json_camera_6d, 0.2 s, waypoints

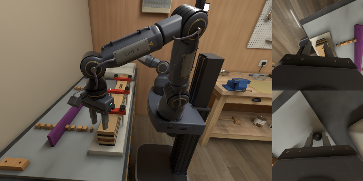R -413 -127 1360, -30 75 59, 54 -37 76, 30. L -135 122 481, -5 88 47, -87 -27 41, 42. Base. Camera 590, 4 -88 -47
{"right": {"position": [-0.413, -0.127, 1.360], "rotation": [-0.787, -0.545, 0.289, 0.537, -0.374, 0.756], "gripper": 0.030}, "left": {"position": [-0.135, 0.122, 0.481], "rotation": [-0.487, 0.388, -0.782, -0.872, -0.265, 0.412], "gripper": 0.042}, "base": [0.000, 0.000, 0.000]}

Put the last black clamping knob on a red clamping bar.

{"right": {"position": [-0.402, -0.151, 1.327], "rotation": [-0.792, -0.541, 0.284, 0.529, -0.377, 0.760], "gripper": 0.000}, "left": {"position": [-0.135, 0.122, 0.481], "rotation": [-0.487, 0.389, -0.782, -0.872, -0.266, 0.411], "gripper": 0.042}, "base": [0.000, 0.000, 0.000]}
